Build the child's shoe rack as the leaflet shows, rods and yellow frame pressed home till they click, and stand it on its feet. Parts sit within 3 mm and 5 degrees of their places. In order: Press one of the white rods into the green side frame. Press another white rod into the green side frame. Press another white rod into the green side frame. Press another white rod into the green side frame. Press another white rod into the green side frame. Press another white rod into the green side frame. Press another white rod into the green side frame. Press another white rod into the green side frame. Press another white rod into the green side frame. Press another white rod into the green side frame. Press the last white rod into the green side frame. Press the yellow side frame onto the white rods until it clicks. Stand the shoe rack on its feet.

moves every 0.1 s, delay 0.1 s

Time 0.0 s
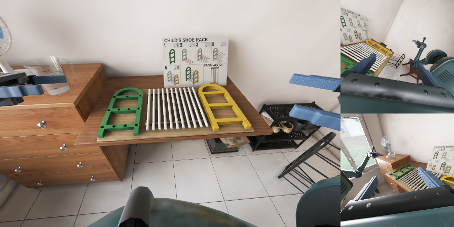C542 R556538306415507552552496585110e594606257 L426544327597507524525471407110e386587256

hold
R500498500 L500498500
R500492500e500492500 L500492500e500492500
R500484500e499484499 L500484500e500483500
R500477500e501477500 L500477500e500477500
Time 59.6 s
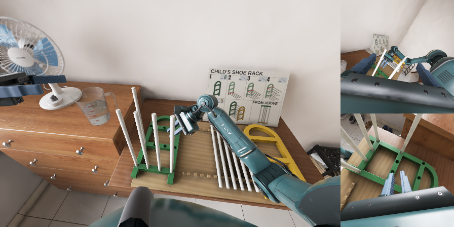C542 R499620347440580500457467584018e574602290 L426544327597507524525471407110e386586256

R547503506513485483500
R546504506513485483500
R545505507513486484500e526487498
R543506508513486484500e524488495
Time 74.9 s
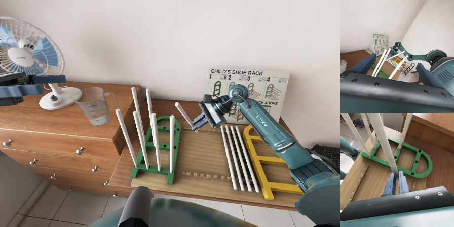C542 R518609346433574500467471590011e593593287 L426544327597507524525471407110e386586256

R459500494487515517500e477523487
R462502495487515516500e478523485
R466504498487515516500e479521483
R469505499488514516500
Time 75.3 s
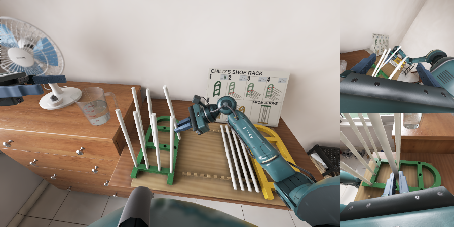C542 R501608344417556503494485599011e584602283 L426544327597507524525471407110e386586256

R473507499490512513500
R477508500493509510500
R487505500496505505500
R496502500
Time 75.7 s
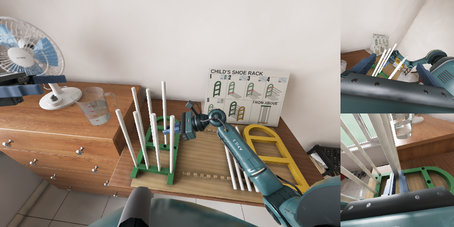C542 R490611344409541510511499599011e576609276 L426544327597507524525471407110e386586256

hold
R500500500
R500501500
R500505500
R500510499
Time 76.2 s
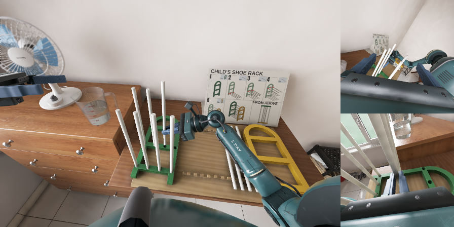C542 R490612344409541511512499599011e575609275 L426544327597507524525471407110e386586256

R500513499
R500512499
R500512499
R500513500
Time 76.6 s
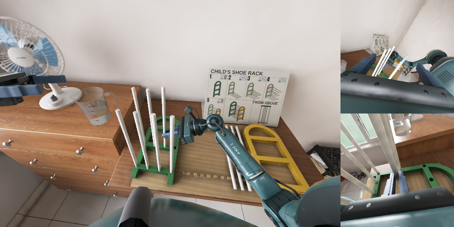C542 R490617344409541511511499599011e575610274 L426544327597507524525471407110e386586256

R500513500
R500512500500500499500
R501515500499500498500
R501518499499500497500
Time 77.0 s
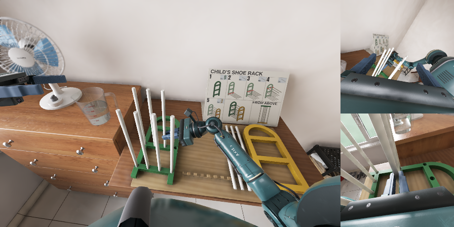C542 R490619344409540511512499599011e575611274 L426544327597507524525471407110e386587256

R501519499
R500517500
R500511500499500497500e497502498
R500505500499500498500
R500499500499500499500
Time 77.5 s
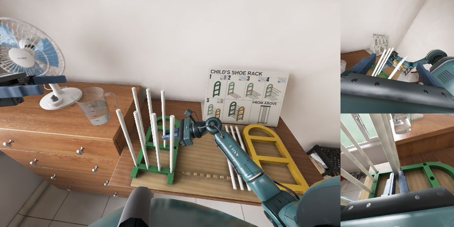C542 R490620345409540511512499599011e574611273 L426544327597507524525471407110e386587256

R500494500499500500500
R500493500
hold
hold
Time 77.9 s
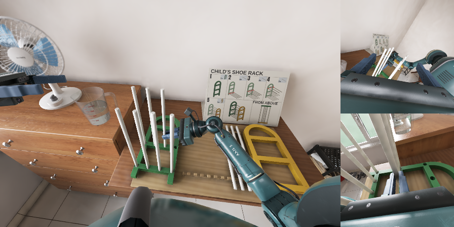C542 R490618344409541511512499599011e574611273 L426544327597507524525471407110e386586256

hold
R500502500
R500506500500500501516
hold
